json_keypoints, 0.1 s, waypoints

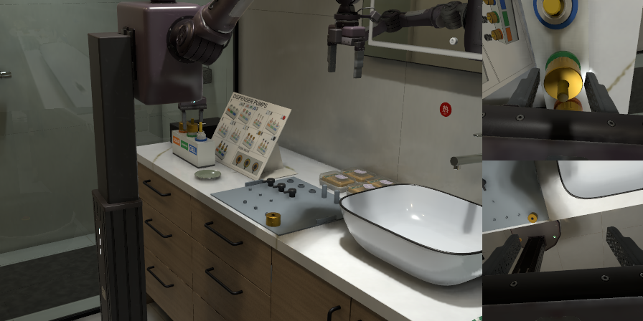R 460 -317 499, 0 0 -100, 0 -100 0, 110. L 373 613 148, 0 0 -100, -99 13 0, 57. Base. Camera -519 -1685 746, 42 86 -29, 90 -44 0
{"right": {"points": [460.1, -316.8, 619.0, 459.9, -251.9, 498.9, 459.9, -381.9, 499.0]}, "left": {"points": [373.8, 613.5, 267.9, 335.3, 618.2, 148.0, 411.5, 608.4, 147.8]}, "base": [0.0, 0.0, 0.000]}

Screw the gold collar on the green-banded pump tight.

{"right": {"points": [460.0, -316.6, 619.1, 459.9, -251.6, 499.1, 459.9, -381.6, 499.1]}, "left": {"points": [373.3, 613.9, 268.1, 343.5, 617.8, 148.2, 402.8, 609.7, 148.1]}, "base": [-0.3, 0.4, 0.000]}
